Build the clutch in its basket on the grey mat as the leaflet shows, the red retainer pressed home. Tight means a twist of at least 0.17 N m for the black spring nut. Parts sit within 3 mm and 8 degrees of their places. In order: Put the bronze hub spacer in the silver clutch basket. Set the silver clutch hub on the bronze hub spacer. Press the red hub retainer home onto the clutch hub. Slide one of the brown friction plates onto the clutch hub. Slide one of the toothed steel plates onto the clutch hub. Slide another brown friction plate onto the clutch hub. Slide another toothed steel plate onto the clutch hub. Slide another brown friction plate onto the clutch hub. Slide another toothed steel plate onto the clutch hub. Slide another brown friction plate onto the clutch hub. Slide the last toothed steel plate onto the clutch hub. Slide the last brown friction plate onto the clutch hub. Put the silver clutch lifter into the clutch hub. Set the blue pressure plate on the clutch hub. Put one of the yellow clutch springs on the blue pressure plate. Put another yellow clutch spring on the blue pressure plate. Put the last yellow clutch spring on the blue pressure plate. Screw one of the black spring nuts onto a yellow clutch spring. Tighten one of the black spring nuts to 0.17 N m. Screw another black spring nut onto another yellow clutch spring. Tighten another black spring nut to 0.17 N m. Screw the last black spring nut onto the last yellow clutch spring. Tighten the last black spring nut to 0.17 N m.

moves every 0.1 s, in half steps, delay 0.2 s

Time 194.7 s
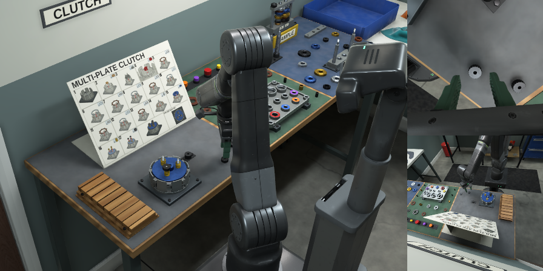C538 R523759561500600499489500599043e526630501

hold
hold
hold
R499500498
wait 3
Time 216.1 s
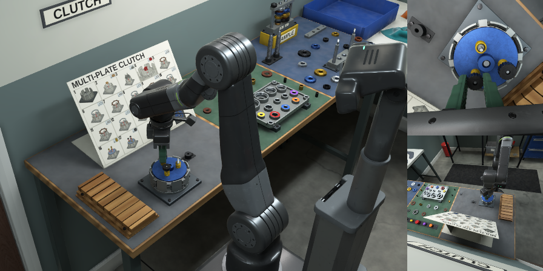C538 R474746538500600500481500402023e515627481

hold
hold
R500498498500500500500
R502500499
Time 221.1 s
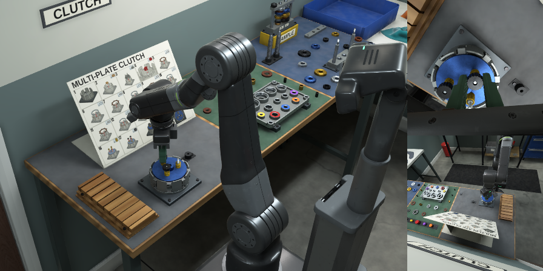C538 R473746538500600500519500598022e514627481

R502500499500616500500
R502500499500616500500
R502500499500618500500
R502500499500618500500
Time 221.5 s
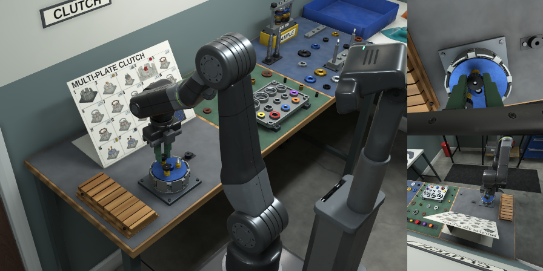C538 R473746538500600500588500547022e515627481

R500500498500618500500
R500500498500618500500
R500500498500616500500
R500500498500616500500
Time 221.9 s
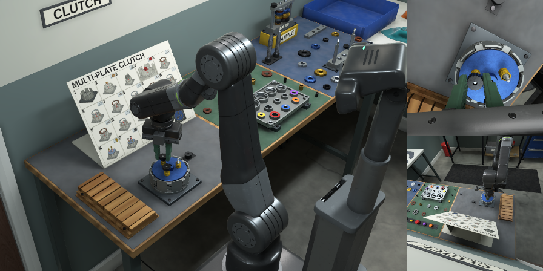C538 R473746538500600500591500459022e515627481

R500500498500618500500
R500500498500618500500
R500500498500618500500
R500500498500618500500
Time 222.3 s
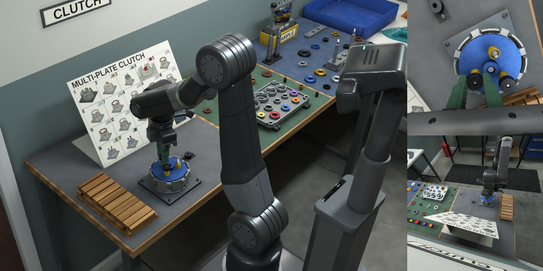C538 R474746538500600500525500403022e515627481

R500500500500608500510
R500500500500568500508
hold
hold
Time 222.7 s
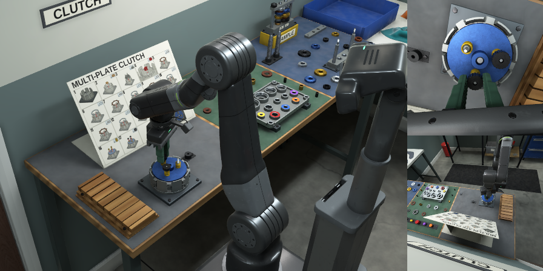C538 R474746538500600500453500411024e514627481

R502498499500492500500
R502498499500450500500
R502500499500406500500
R500500498500386500500
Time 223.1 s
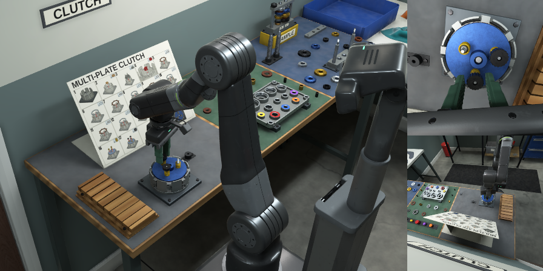C538 R474746538500600500467500406030e515627481

R500498500500382500500
R500498500500382500500
R502500499500384500500
R502500499500384500500
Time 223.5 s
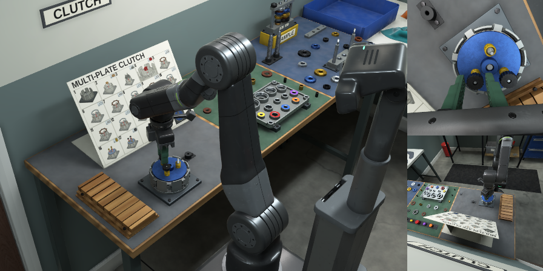C538 R473746538500600500553500415030e515627481

R500498498500382500500
R500498500500382500500
R500500500500382500500
R502500499500384500500
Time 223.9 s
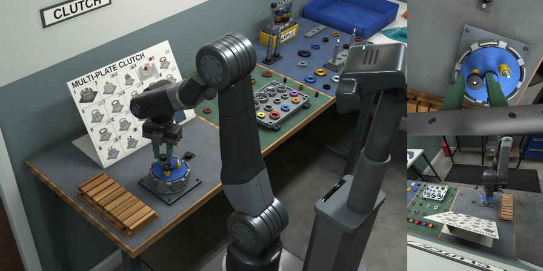C538 R473746538500600500599500488030e515627481

R502500499500384500500
R500498498500382500500
R500498500500382500500
R500500500500382500500
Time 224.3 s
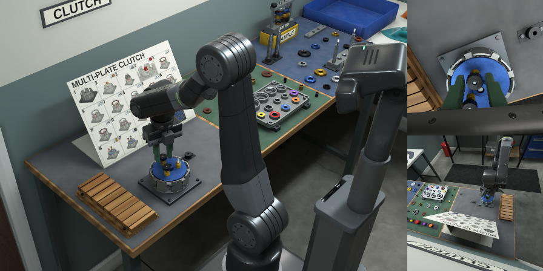C538 R474746538500600500571501570030e515627481

R502500499500384500500
R500498498502384500500
R500498498502382500500
R502500499500382500500
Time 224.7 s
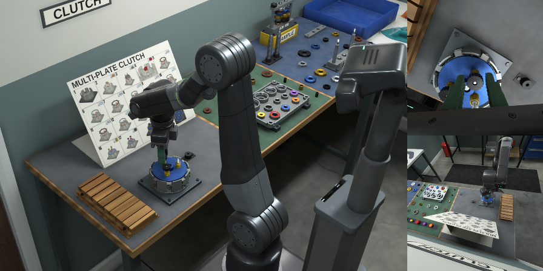C538 R473746538500600500490500599030e515627481

R502500500500382500500
R500500500500384500500
R500498498500384500500
R500498498500382500500
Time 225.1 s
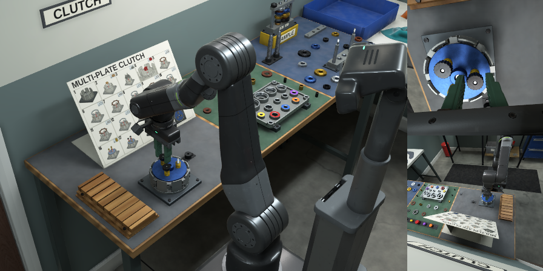C538 R473746538500600500416500554030e514627481

R502498500502382500469
R502500500502384500500
R500500498500392500500
R500500498500432500500
